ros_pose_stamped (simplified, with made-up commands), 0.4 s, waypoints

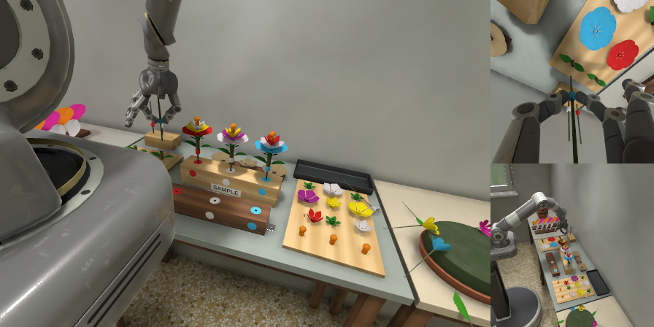R 663 269 169, 18 19 -97, -56 83 6, 10, tips 0 -18 175, 30 98 176, 0 15 177, -30 98 176. Base. Camera -23 -204 451, 85 19 -49, 27 -96 8
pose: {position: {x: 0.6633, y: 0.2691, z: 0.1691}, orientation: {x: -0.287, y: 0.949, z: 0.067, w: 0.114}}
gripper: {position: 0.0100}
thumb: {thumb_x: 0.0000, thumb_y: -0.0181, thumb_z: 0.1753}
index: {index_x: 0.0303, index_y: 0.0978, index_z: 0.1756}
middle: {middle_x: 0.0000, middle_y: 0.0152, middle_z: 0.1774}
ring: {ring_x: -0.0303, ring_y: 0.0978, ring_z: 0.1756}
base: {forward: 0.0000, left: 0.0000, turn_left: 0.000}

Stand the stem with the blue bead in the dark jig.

pose: {position: {x: 0.5680, y: 0.2379, z: 0.1692}, orientation: {x: -0.231, y: 0.965, z: 0.059, w: 0.111}}
gripper: {position: 0.0000}
thumb: {thumb_x: 0.0000, thumb_y: -0.0113, thumb_z: 0.1728}
index: {index_x: 0.0303, index_y: 0.0962, index_z: 0.1752}
middle: {middle_x: 0.0000, middle_y: 0.0055, middle_z: 0.1740}
ring: {ring_x: -0.0303, ring_y: 0.0962, ring_z: 0.1752}
